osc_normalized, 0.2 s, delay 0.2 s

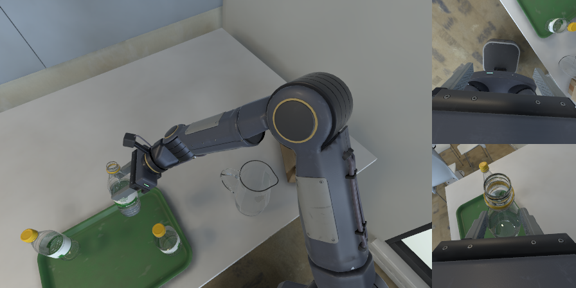R 591 -348 257, 74 40 -53, 39 -91 -15, 58. L 377 -8 464, 0 0 -100, 0 -100 0, 110. Camera 267 -151 838, 14 -54 -83, -98 -22 -3

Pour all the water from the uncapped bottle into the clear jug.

[-0.242, -0.094, 0.045, 0.118, 0.034, -0.177, 0.08, 0.000, 0.000, 0.000, 0.000, 0.000, 0.000, -1.00]
